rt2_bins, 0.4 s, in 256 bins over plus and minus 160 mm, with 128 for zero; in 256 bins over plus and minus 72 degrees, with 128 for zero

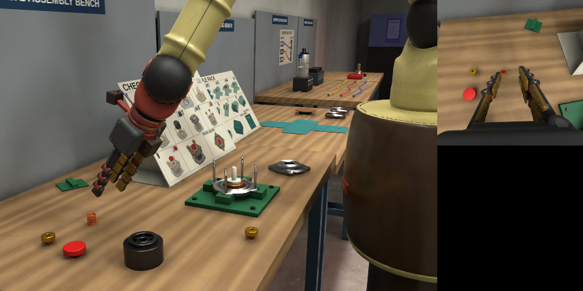R 714 172 93, 52 -30 -80, -44 -90 5, 44. Base. Camera 424 966 390, 8 -96 -26, -100 -8 0

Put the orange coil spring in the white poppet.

0 141 137 110 133 132 127 171 128 128 128
